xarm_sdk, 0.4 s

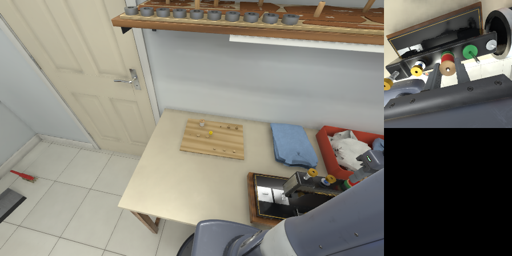R 329 -306 289, 0 -1 -100, 4 -100 1, 29. Base. Camera 17 168 766, 65 13 -74, 20 -98 0
arm.set_servo_cartesian([329.4, -306.5, 289.2, 179.7, 0.2, 2.1])
arm.set_gripper_position(225)
base.move(0.0, 0.0, 0.0)

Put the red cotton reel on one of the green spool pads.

arm.set_servo_cartesian([329.4, -305.8, 281.6, 179.6, 0.2, 2.1])
arm.set_gripper_position(189)
